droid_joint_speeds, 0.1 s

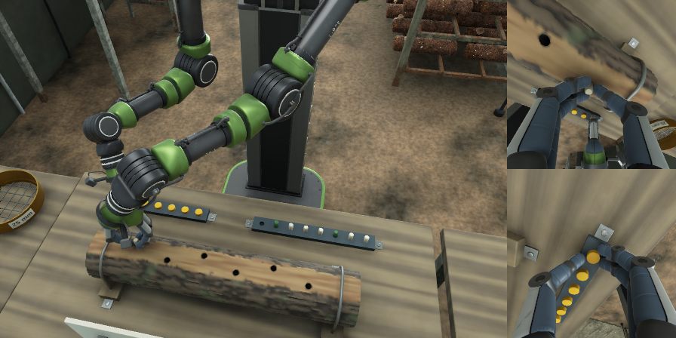R joints 25 -5 105 34 -78 121, 456 -332 31, 0 0 -100, -84 -54 0, 19, tips 0 -18 145, 12 17 146, -12 17 146. L joints -35 44 53 20 -62 149, 631 -213 152, 0 -1 -100, 45 -89 1, 3, tips 0 10 145, 12 -10 146, -12 -10 146. Torso joints 670. Base. Camera 993 159 945, -61 -15 -78, -21 98 -2

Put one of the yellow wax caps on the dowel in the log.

[0.00, 0.00, 0.00, 0.00, 0.00, 0.00, 0.91, 0.000, 0.021, 0.000, 0.000, -0.020, 0.000, 0.000, -0.019, 0.000, 0.00, 0.00, 0.00, 0.00, 0.00, 0.00, 0.99, 0.000, 0.016, -0.001, 0.000, -0.010, -0.002, 0.000, 0.000, 0.000, 0.000, 0.000, 0.000, 0.00]
